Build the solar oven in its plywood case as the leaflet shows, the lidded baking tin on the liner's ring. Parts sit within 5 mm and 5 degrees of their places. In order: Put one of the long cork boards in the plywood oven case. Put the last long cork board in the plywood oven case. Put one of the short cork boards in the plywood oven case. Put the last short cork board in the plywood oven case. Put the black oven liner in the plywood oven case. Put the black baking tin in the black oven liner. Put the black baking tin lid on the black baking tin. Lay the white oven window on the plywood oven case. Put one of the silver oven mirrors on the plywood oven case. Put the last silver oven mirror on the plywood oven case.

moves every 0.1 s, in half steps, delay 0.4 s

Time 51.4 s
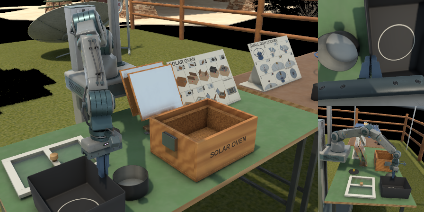C523 R454640450496600497422495438003e436541527

R500480498
R500492500
hold
R500498500497500504500
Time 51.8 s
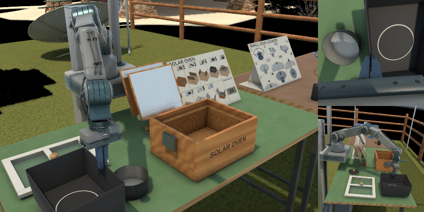C523 R454632450497600497422496438003e436536529

hold
R500496500
R500476500498496502500
R500440502498488502500
R505406507498478502500
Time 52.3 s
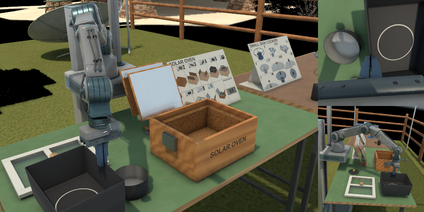C523 R454631450496600497422496438003e436536529

R510390512500472502500
R521390522500468500500
R533396532500466500500
R541416544500466500500
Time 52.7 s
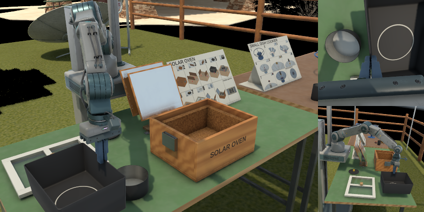C523 R454624450496600496425495434003e435530532

R544442548498470502500
R549468555498472502500e500454535
R559478569500470500500e502456537
R567482581500466500500e509454542
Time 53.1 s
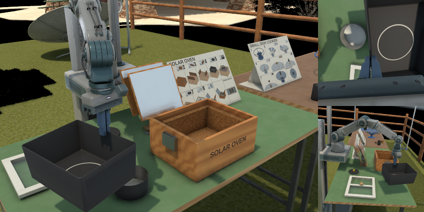C523 R458605454498600496440496420003e435521537

R573484585498464500500e514452547
R574486590498462500500e516454547
R570486591498462500500
R570486591498462500500
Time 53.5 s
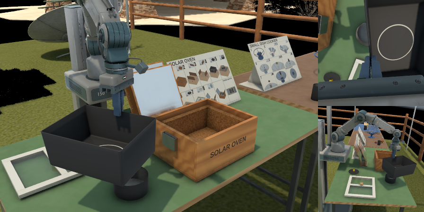C523 R469596466498600496459496409003e435511545

R570488591498462500500
R570490591498462500500
R570490591498462500500
R569488593498462500500
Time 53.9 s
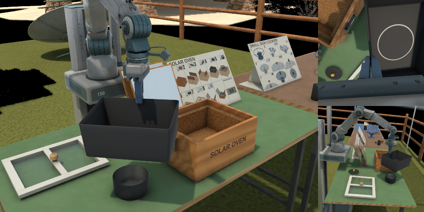C523 R485593486500600496489496401003e439500556

R569488593496460499500
R568488591496460499500
R567488593496460499500
R564488586496464499500
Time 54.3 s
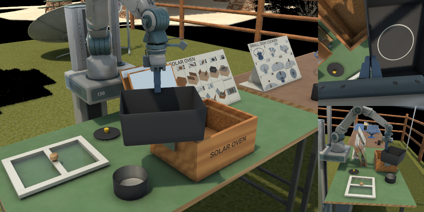C523 R498592503501600496513495401003e441496562

R558488577496468499500
R547490567498472500500
R539490555498476500500
R528492539498484498500
